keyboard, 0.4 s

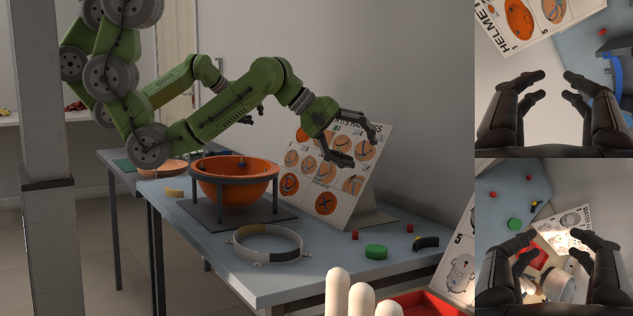R 263 224 1074, 77 64 -5, 63 -76 -15, 52, tips 18 -34 147, 18 33 147, -18 33 147, -18 -33 147. L 52 223 1666, 70 64 32, -71 69 15, 28, tips 18 22 147, 18 -22 146, -18 -22 146, -18 22 146. Base. Camera 1293, 0 22 98, 100 2 0

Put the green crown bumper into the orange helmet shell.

R> d1 f6 k3 q3 j2 L> a1
